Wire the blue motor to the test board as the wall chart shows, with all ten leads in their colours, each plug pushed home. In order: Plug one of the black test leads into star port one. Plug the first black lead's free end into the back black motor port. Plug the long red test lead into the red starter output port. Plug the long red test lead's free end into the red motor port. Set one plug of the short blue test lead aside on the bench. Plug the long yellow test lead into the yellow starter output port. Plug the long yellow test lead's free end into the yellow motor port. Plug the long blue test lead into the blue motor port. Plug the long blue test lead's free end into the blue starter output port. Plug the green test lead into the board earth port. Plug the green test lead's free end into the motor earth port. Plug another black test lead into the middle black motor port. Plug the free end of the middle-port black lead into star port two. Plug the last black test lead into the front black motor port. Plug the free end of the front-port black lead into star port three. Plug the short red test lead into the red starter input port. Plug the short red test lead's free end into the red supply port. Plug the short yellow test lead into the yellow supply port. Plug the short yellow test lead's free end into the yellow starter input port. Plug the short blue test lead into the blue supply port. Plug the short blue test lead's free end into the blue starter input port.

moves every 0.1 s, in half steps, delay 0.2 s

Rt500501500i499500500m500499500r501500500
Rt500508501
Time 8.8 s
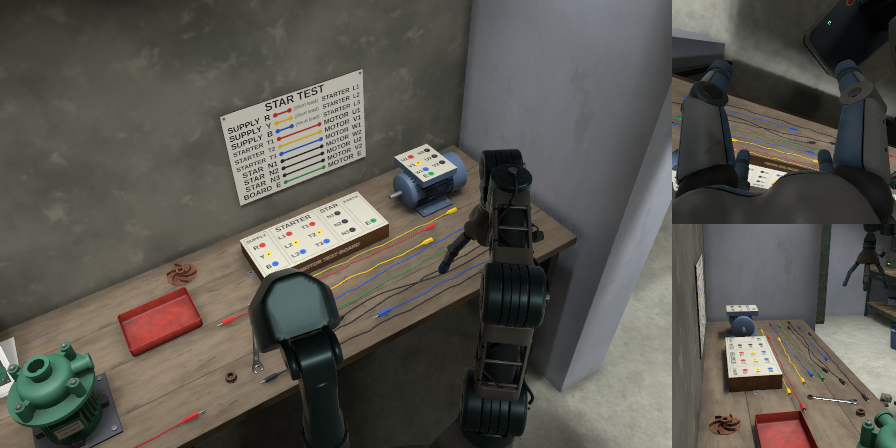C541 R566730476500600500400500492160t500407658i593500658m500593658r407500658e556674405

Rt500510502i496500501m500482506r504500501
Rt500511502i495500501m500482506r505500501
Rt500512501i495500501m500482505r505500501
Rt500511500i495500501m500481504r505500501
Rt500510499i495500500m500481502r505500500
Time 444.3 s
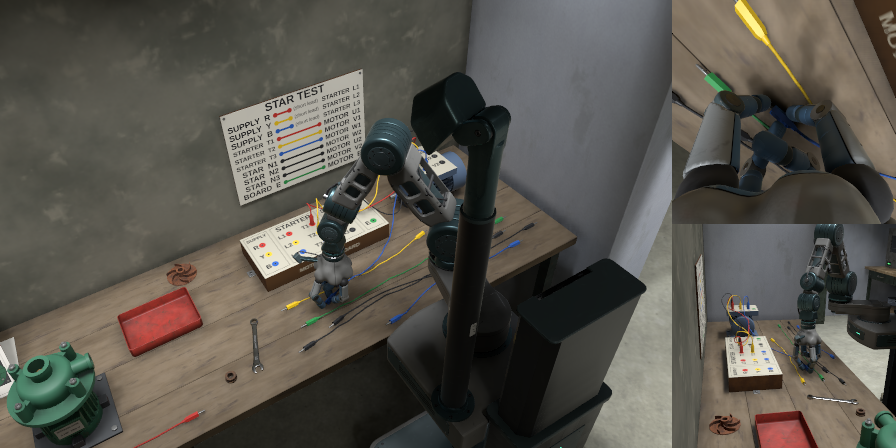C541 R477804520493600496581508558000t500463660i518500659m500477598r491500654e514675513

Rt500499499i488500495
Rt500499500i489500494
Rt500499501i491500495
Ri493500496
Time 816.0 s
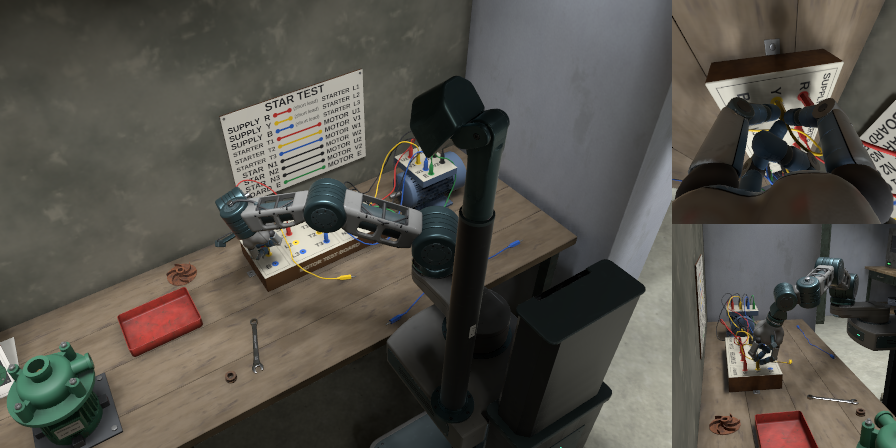C541 R430781554514591540529458586000t500480657i513500653m500476598r494500651e480707505

Ri486500492
hold
hold
R500506500
R500512500
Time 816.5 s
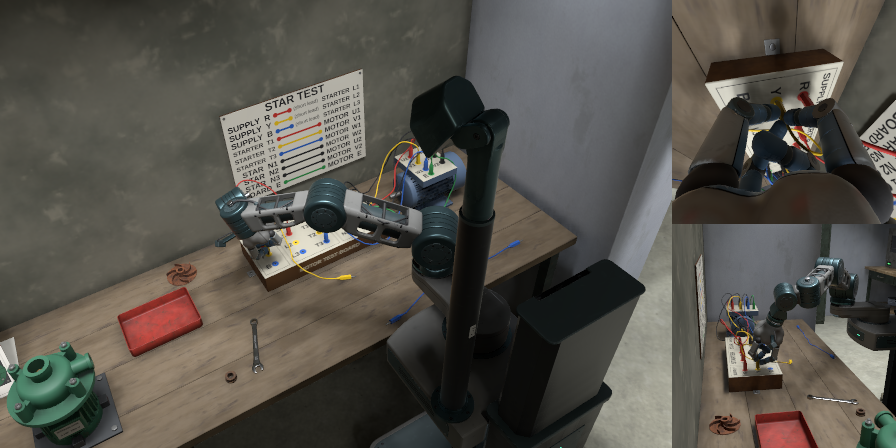C541 R430781554514591540529458586000t500480657i513500652m500476598r494500651e480707505

R500516500
R502522501
R503528500
R503530500i487500493
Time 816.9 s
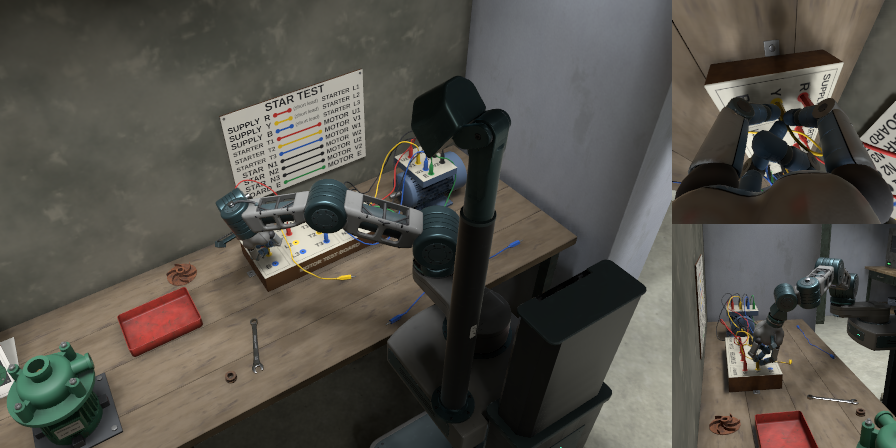C541 R430782554513591540529458586000t500480657i512500652m500476598r494500650e480708505

R502532501
R500530500
R500534500
R500536500
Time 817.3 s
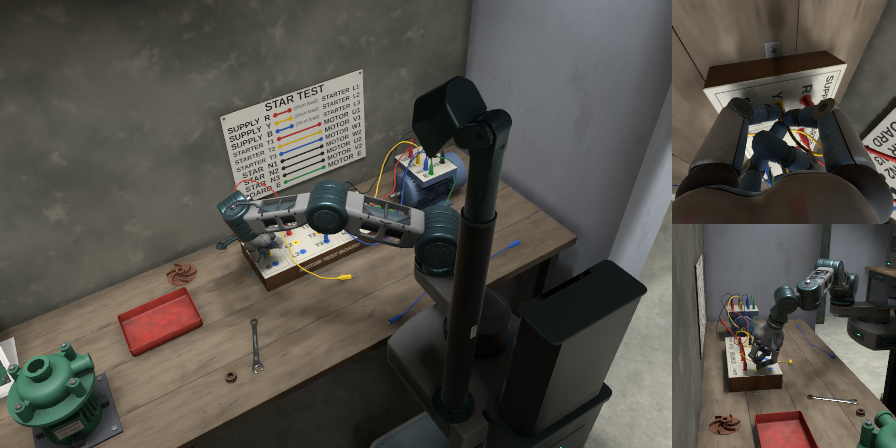C541 R430784554513590541530457585000t500480657i512500651m500476598r494500649e480709505

hold
hold
R500528500
R500520500
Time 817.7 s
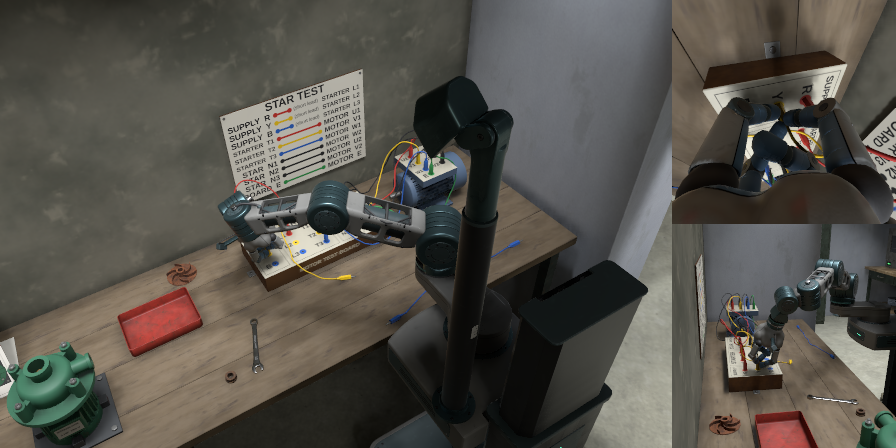C541 R430784554513590541530457585000t500480657i512500651m500476598r494500649e481709505

R500514500
R500510500
R500510500
R500510500
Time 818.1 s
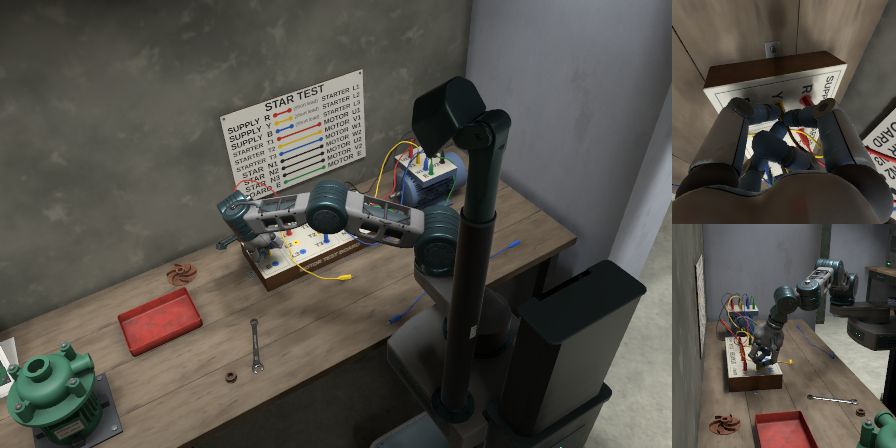C541 R430784554513591540529458586000t500480657i512500651m500476598r494500649e480709505

hold
hold
Rt500485500i507500499r490500502
Rr492500501
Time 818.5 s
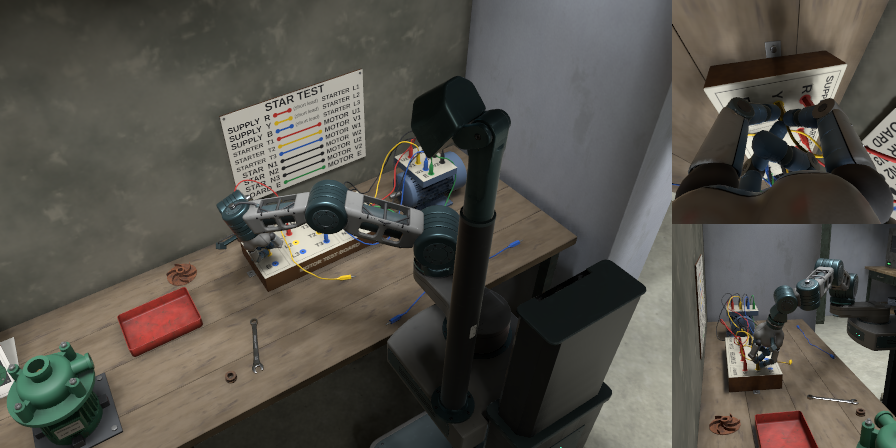C541 R430784554514591540529458586000t500480657i512500652m500476598r494500649e480709505

Ri507500499r492500501
Ri507500499r489500503
Ri505500503r490500505
Ri498500502r497500503
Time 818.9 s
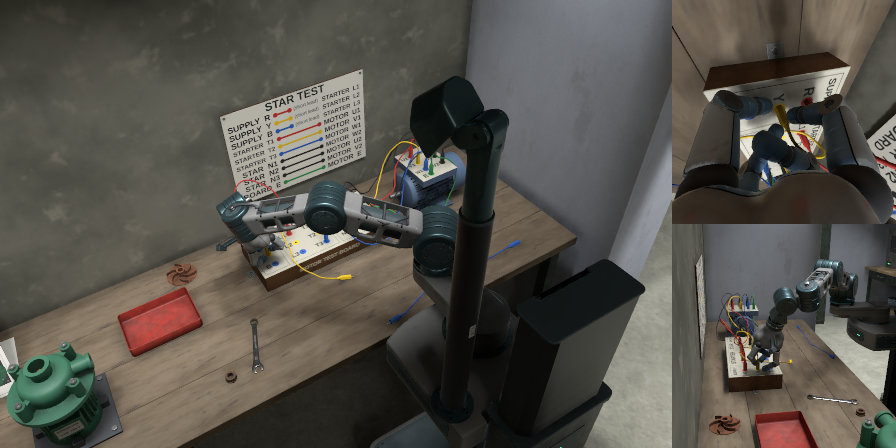C541 R430785554514591540529458586000t500466657i519500650m500476598r486500650e480709505

Ri494500501r502500502
Ri495500501r502500502
Ri498500502r501500502
Rr499500502
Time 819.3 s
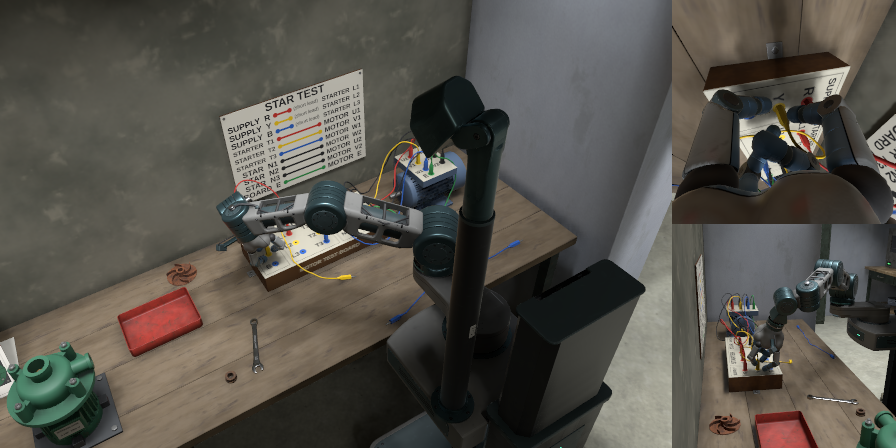C541 R430785554514591540529458586000t500465657i518500652m500476598r481500654e480709505

Ri502500503r499500502
Ri503500503
R500500500500498500500i503500503
R500492500497492497500
R501484498494486495500
R500476497491478492500
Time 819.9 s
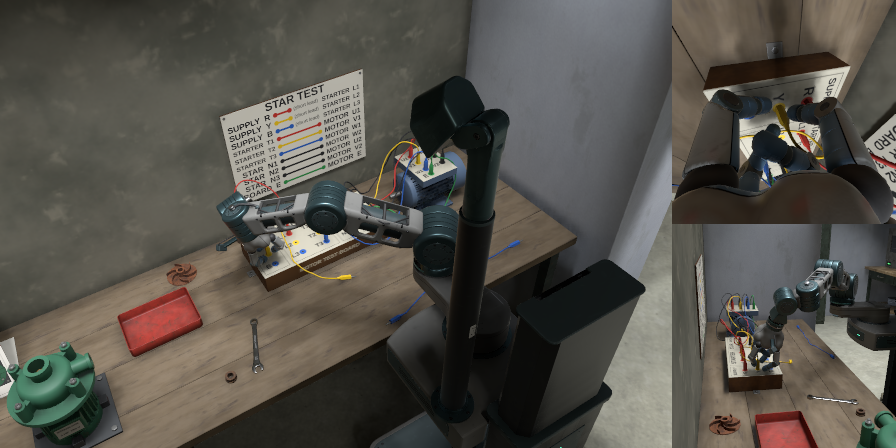C541 R430785554514591540528458586000t500465657i520500657m500476598r480500658e480709505

R498468496489472491500
R498464493488468490500
R499460494489466488500
R499456494491466489500
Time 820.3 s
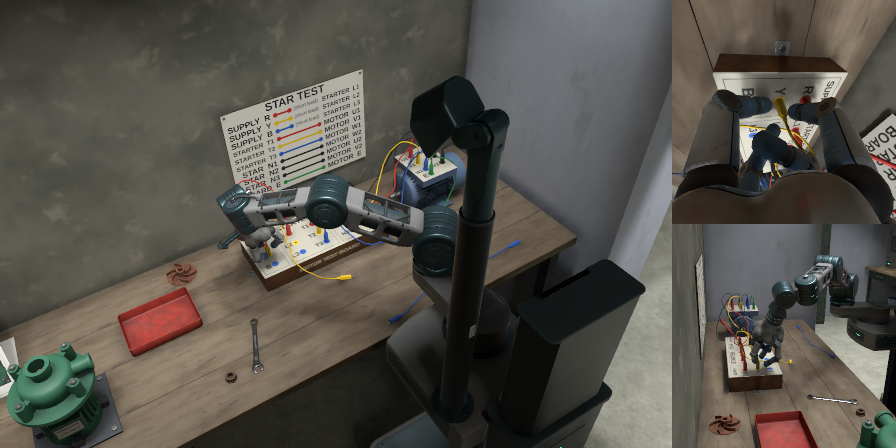C541 R430780553513592537512462592000t500465657i521500658m500476598r480500658e481704506

R497452495489466491500
R499450494489466491500
R501452493489466491500
R508458494489468491500
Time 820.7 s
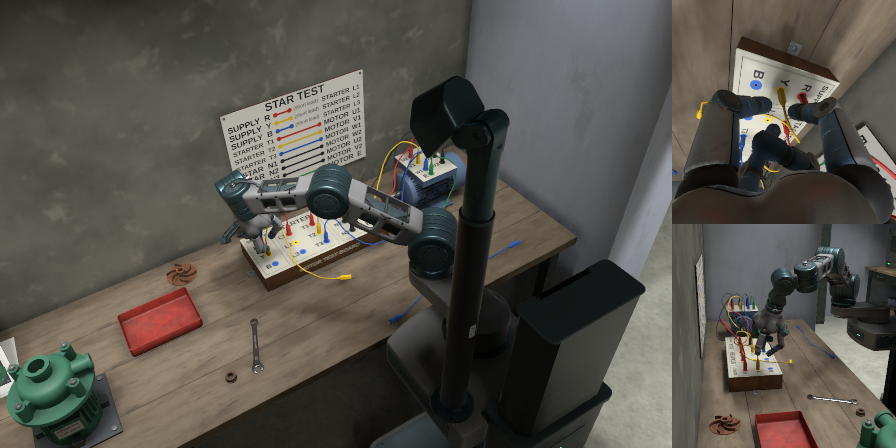C541 R429771552511594532486469594000t500465657i521500658m500476598r480500658e482697505

R518468494489468491500
R527480496489466491500
R537490497490466494500
R548502496490466494500
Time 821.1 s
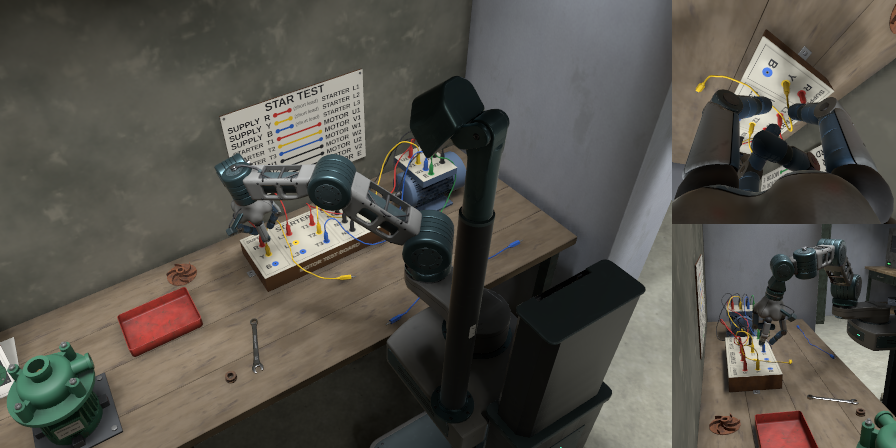C541 R431762550509596527461478589000t500465657i521500658m500476598r480500658e485690505

R558508496490466494500e573482525
R558512496490466494500
R558514496488466495500
R558514496488464495500
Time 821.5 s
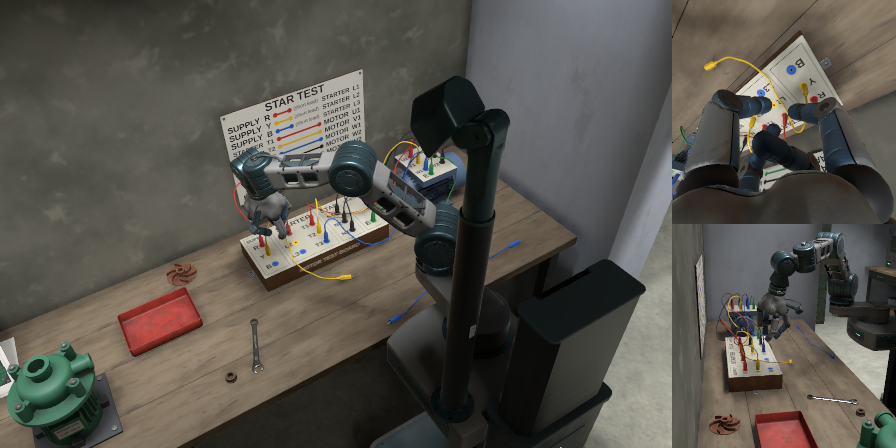C541 R440762549508597523438487578000t500465657i521500658m500476598r480500658e498685509

R559514498488464495500
R559514498490466497500
R558514496490466497500
R557514498490464497500
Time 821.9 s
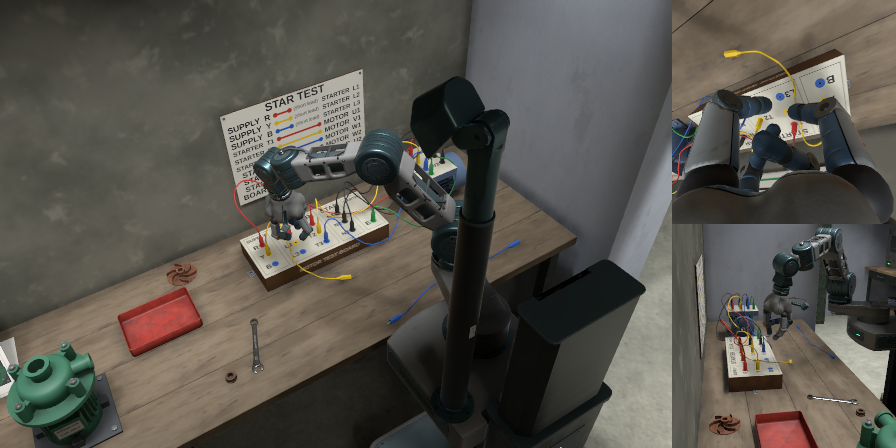C541 R453765548506598518420494559000t500465657i521500658m500476598r480500658e512681513

R555516496488464498500
R552520497488466498500
R547526497491466498500
R541534498491464498500
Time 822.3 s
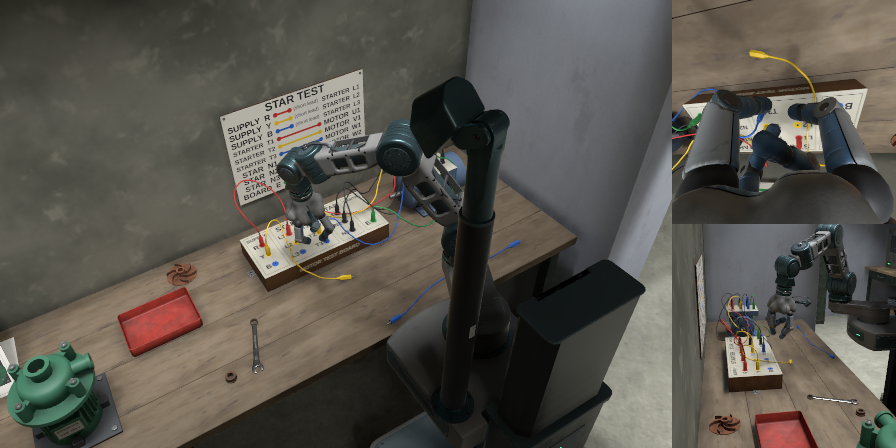C541 R465768547504599512407499536000t500465657i521500658m500476598r480500658e524677515

R535538498490464499500
R530544499492464501500
R524550499492464501500
R521554500492464501500
